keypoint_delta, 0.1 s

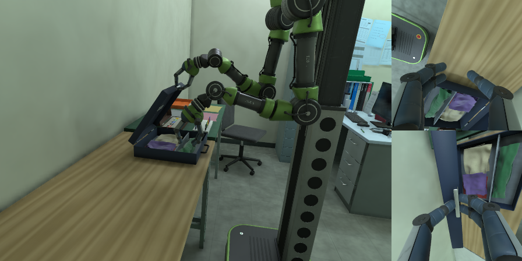R -81 181 1285, -53 84 9, 83 54 -16, 3, tips 0 -9 145, 12 10 147, -12 10 146. L -19 358 948, -15 99 2, -97 -14 -19, 38, tips 0 28 145, 12 -27 147, -12 -27 146. Base. Camera 1356, 1 31 95, 100 -5 0

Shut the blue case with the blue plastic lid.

R530521496492492502483489503t500514493i500486494m500487494 L501500501499499499499499499t500500500i500499499m500500500 B500500500
